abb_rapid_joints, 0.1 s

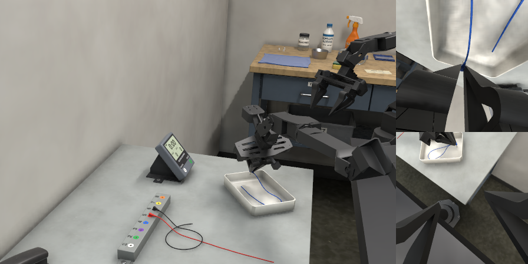R joints 37 -30 130 8 46 164, 297 -267 1030, 39 42 -82, 75 -66 2, 66. L joints 54 53 40 2 53 2, 464 -86 904, 31 -46 -84, 79 61 -4, 5. Camera 350 1075 1440, 21 -91 -36, -97 -24 4
T_ROB_R: MoveAbsJ [36.8,-29.8,129.8,8.1,46.1,164.0], vmax, fine, tool0;
T_ROB_R: g_MoveTo 66.0;
T_ROB_L: MoveAbsJ [53.6,53.1,40.3,1.7,53.3,1.6], vmax, fine, tool0;
T_ROB_L: g_MoveTo 5.0;

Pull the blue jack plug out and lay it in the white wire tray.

T_ROB_L: MoveAbsJ [52.8,56.7,35.7,2.0,56.1,1.1], vmax, fine, tool0;
T_ROB_L: g_MoveTo 0.0;
